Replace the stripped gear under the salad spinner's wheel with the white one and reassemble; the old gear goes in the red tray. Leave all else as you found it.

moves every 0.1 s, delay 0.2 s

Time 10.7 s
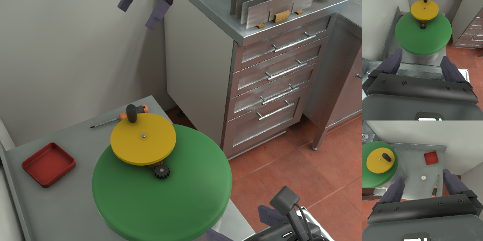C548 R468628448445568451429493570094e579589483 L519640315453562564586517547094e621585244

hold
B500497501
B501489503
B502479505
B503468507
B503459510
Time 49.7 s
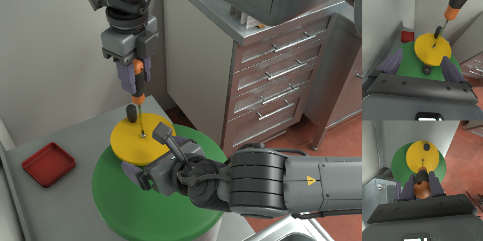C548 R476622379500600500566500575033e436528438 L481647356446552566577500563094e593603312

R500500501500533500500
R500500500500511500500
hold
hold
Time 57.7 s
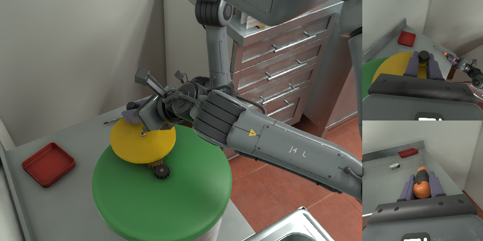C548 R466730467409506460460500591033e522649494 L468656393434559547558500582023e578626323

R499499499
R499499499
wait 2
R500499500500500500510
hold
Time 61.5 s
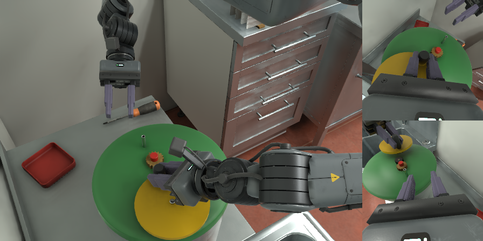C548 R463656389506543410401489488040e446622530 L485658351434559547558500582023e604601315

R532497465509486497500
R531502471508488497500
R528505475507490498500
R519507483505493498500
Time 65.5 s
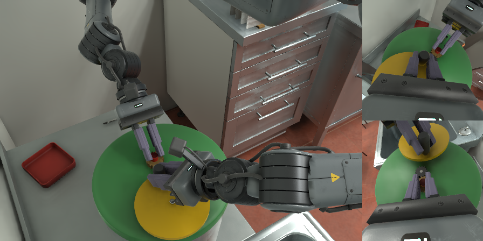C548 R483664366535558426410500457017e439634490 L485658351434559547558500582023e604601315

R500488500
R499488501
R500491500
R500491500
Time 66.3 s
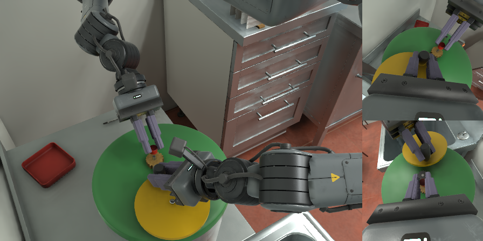C548 R483658366535558426410500457017e436632488 L485658351434559547558500582023e604600315

hold
R509501505
R519503510
R527504515
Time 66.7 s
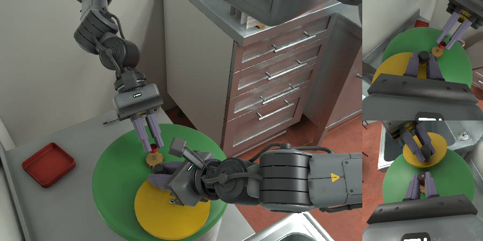C548 R484657366535558426410500457017e436631488 L485658351434559547558500582023e604601315

R529504517
R523507513
R514510508
R507513504
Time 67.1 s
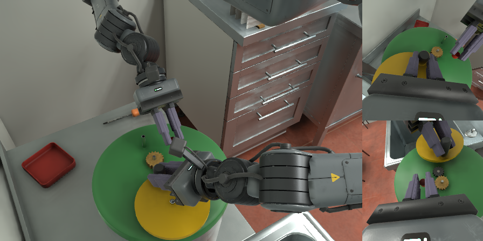C548 R495659373535558426410500457017e440634492 L485658351434559547558500582023e604601315

R503516502
R500515500
R500512500
R500506500
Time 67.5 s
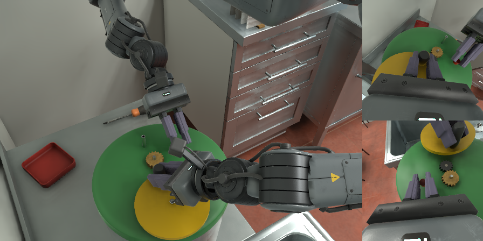C548 R498665375535558426410500457017e444637495 L485658351434559547558500582023e604600315

hold
hold
R500500500500500500519
hold
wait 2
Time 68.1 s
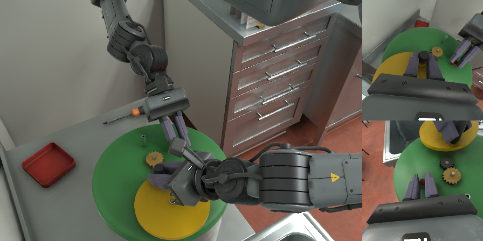C548 R498667375535558426410500457017e445637496 L485658351434559547558500582023e604601315

hold
hold
R500497500
R500491500
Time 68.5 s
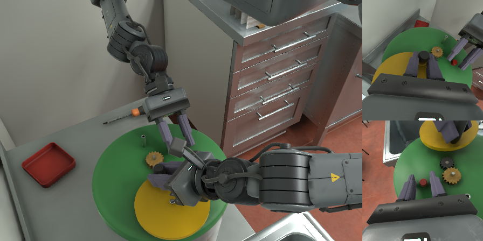C548 R498667375535558426410500457036e445637497 L485658351434559547558500582023e604601315

R499485499500499500520
R498480499
R494482496500498500500
R486490492500495500500
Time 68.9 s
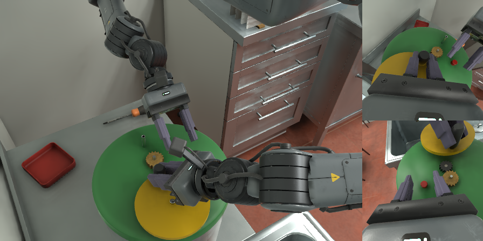C548 R498663375535558427410500456056e443637495 L485658351434559547558500582023e604601315

R479496487500492500500
R473500484500490500500
R474503486500491500500
R482507491500493500500
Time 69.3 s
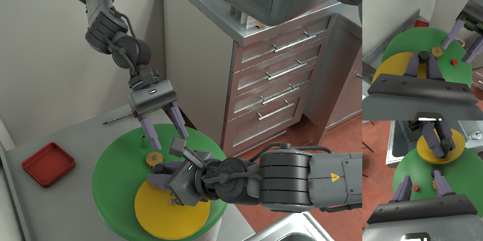C548 R491659370542558430414500449056e438632490 L485658351434559547558500582023e604601315

R490511495500496500500
R496515497
R499516499
R500514500500500500500
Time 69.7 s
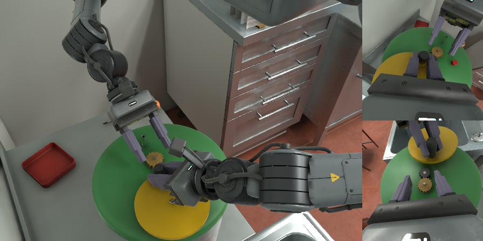C548 R483662367548558434419500441056e434629485 L485658351434559547558500582023e604601315

R500509500e505505501
R500504500
R500501500
hold
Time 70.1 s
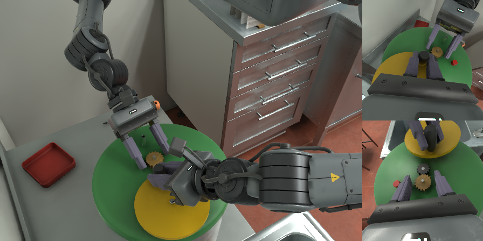C548 R484667366548558434419500441056e436631485 L485658351434559547558500582023e604601315

hold
R500500500500500500460
R500500500500500500460
R500500500500500500460
R500500500500500500460
R500500500500500500461
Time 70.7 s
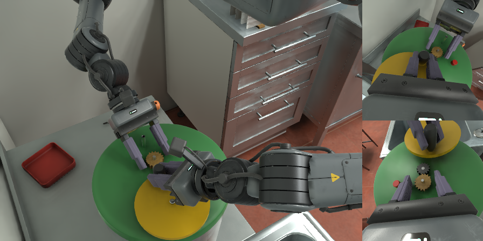C548 R484668366548558434419500441054e436631486 L485658351434559547558500582023e604601315

hold
R500498500
R500494500
R499489500
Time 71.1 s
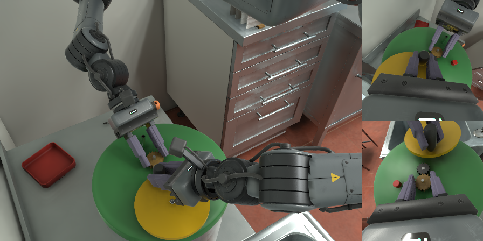C548 R484668366548558434419500441038e436631486 L485658351434559547558500582023e604601315

R499485500
R498483500
R496483502500501500500
R485487508500506500500
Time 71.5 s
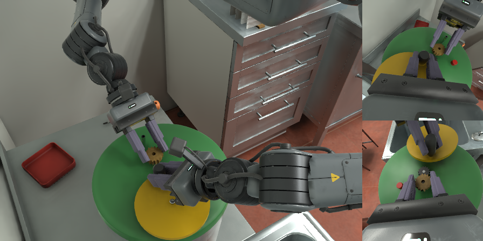C548 R483662367548558434419500441038e435630485 L485658351434559547558500582023e604601315

R468493515500512500500
R456499522500516500500
R453503524500518499500
R454507522500518500500
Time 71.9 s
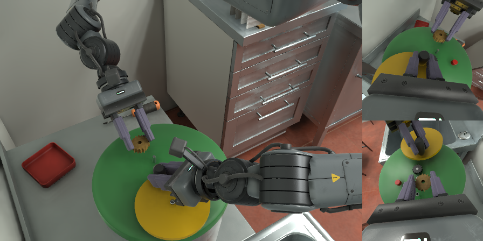C548 R473658371539558428412500452038e432627491 L485658351434559547558500582023e604600315

R455511521500518500500
R458517520500518500500
R461523519500518500500
R463528518500518501500
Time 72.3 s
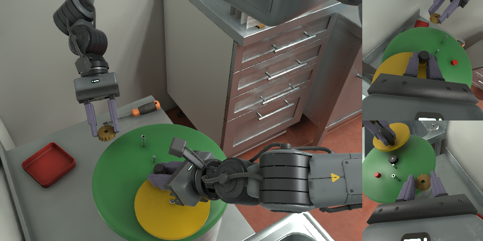C548 R453661381518558421402501478038e433623510 L485657351434559547558500582023e604600315

R466534516500518501500
R467537516500518500500
R468538516499518500500
R467538516500519500500
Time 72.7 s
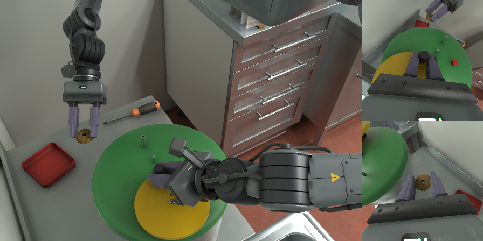C548 R436675389496558419400500505038e439622520 L485658351434559547558500582023e604601315

R467537517500519500500
R466534517500518501500
R465533518500518501500
R465531518500518500500
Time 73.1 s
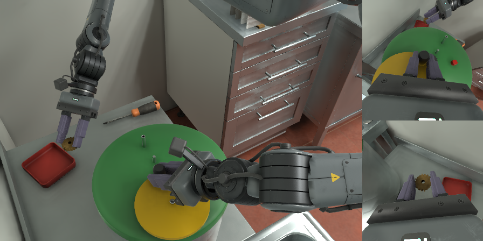C548 R421692397473558423406501533038e446627523 L485658351434559547558500582023e604601315

R466528518500517500500e514514492
R469525517500515500500e513514491
R474524515500513500500
R479521511500511500500
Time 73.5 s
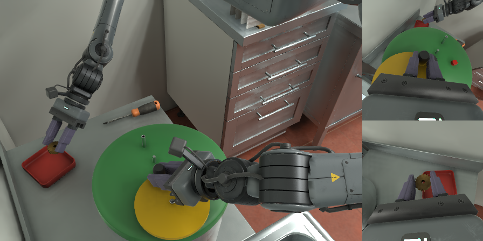C548 R406705405454558433418500557038e452633521 L485657351434559547558500582023e604600315

R487517507500507500500
R493513503500503500500
R497511501
R500508500
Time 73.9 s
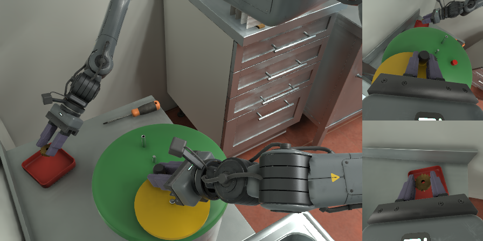C548 R398714409445558439426500567038e456638517 L485658351434559547558500582023e604601315

hold
hold
hold
R500510500
R500520500
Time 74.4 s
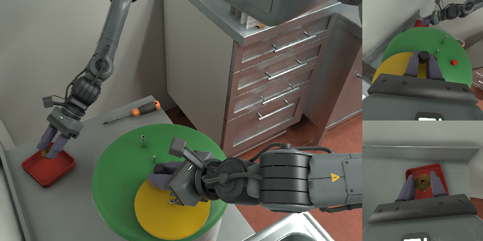C548 R398717410445558440426500568038e456639515 L485658351434559547558500582023e604601315

R501522500500501500500
R501520500
R500516500
R500512501
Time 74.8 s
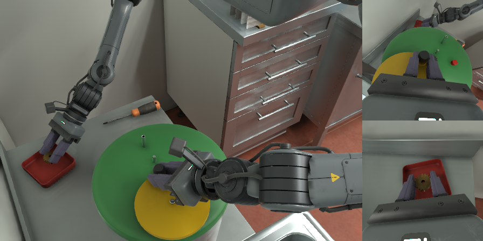C548 R398723410445558440427500568038e458641511 L485658351434559547558500582023e604601315

R500507500
R500502500
hold
hold
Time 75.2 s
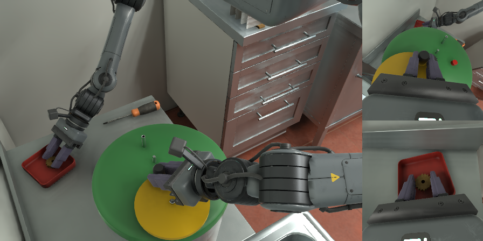C548 R398729410445558440427500568038e459643508 L485658351434559547558500582023e604601315

hold
R500500500500500500510
hold
hold
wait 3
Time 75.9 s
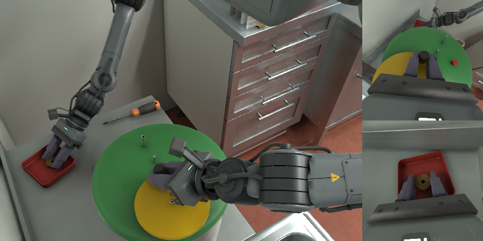C548 R398729410445558440427500568038e459643508 L485658351434559547558500582023e604601315

R500499500
R500495500
R500490500
R500485500
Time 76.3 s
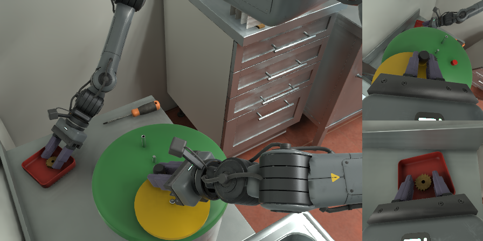C548 R398729410445558440427500568048e459643508 L485658351434559547558500582023e604601315

R500482500500500500510
R502481500
R507483501500499500500
R520489505501497500500
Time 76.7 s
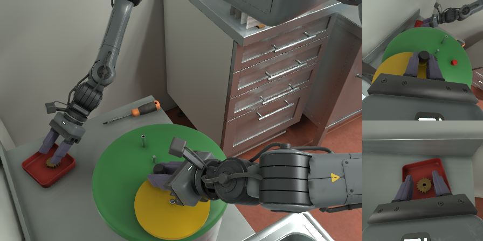C548 R398721410445558440427500568048e457641512 L485658351434559547558500582023e604601315

R535496510501495500500
R544501512500494500500
R546502512500493500500
R546502512500493500500
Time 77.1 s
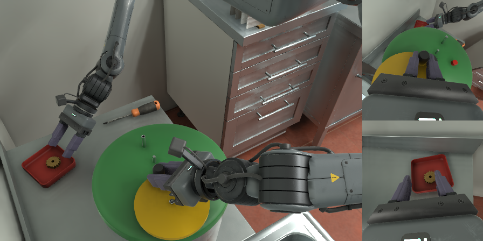C548 R409718413448559438423500564058e458638519 L485658351434559547558500582023e604601315

R545502512500494500500
R543503511500494499500
R539503511500494499500
R534503510501495500500
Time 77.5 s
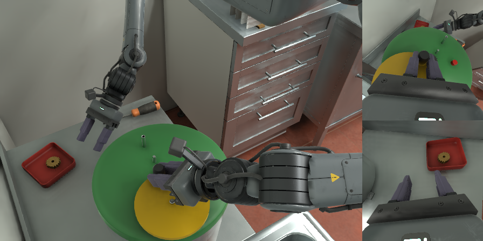C548 R430719419455559433417500556058e463635527 L485658351434559547558500582023e604601315

R529503507501496500500e512499507
R521504504500497500500
R512505503
R504506501
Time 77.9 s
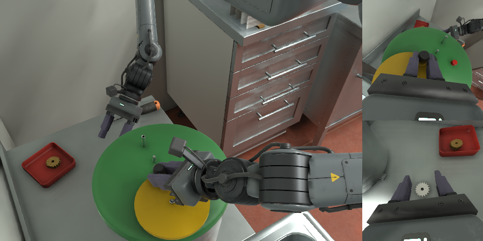C548 R444720423460560431413500550058e467634532 L485657351434559547558500582023e604600315

R501506500
R500504500
hold
hold
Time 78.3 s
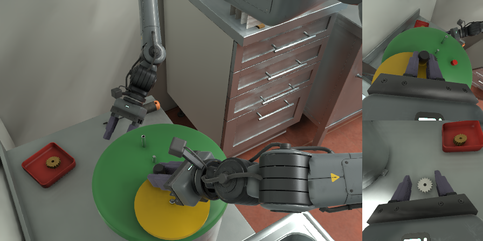C548 R446722423460560430413500549058e469635532 L485658351434559547558500582023e604600315

hold
R499504499500504500500
R498509499500507500500
R500512499500508500500
R499513500500507500500
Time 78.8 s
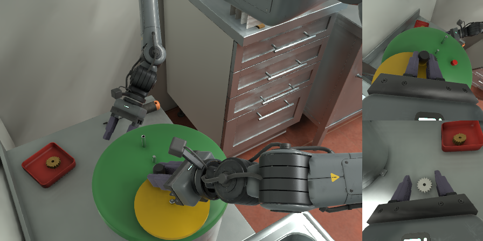C548 R446723423458560431414500551058e470636531 L485658351434559547558500582023e604600315

R499512500
R499509500500501500500
R499505500
hold
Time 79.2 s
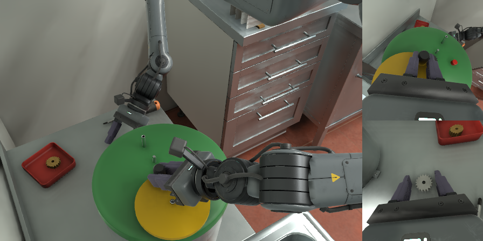C548 R446729423453560435419500559058e475640527 L485658351434559547558500582023e604600315

hold
R500500500500500500460
R500500500500500500460
R500500500500500500460
R500500500500500500460
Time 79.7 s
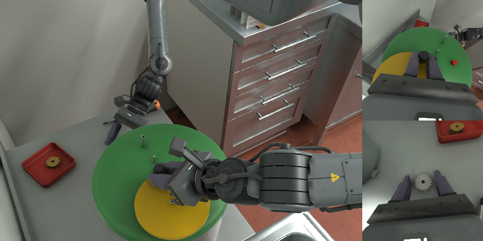C548 R445730423452560435419500559058e476640526 L485658351434559547558500582023e604600315

R500500500500500500460
hold
R500499500
R500495500
R500490500
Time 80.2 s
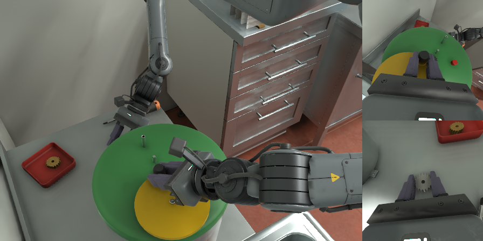C548 R445730423452560435419500559038e476640526 L485658351434559547558500582023e604600315

R500482499500499500500
R502474496500497500500
R505464488500491500500
R510457481500485500500
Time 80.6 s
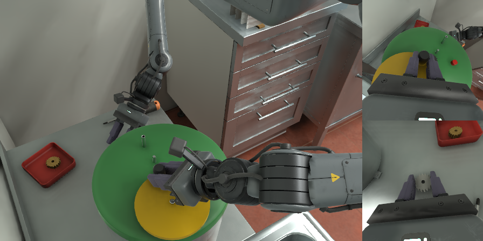C548 R446725423453560435419500559038e474639529 L485658351434559547558500582023e604600315

R511454478500482500500
R512455478500481500500
R512454479499481500500
R511453480499481499500
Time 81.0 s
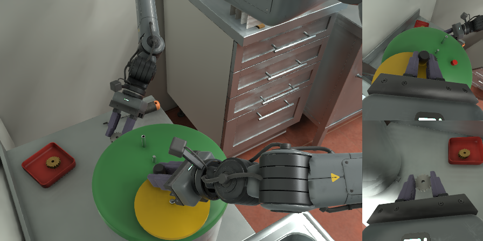C548 R449707416466560428409500542038e464631534 L485658351434559547558500582023e604600315

R510451480500482499500
R509451480500482500500
R511452480500481500500
R513454479500482499500
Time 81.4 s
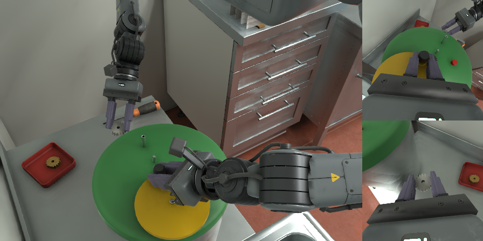C548 R455686407488560421401500515038e451621535 L485658351434559547558500582023e604600315

R516460475500482499500
R519466471500481500500
R523474465500481500500
R526483462500482499500
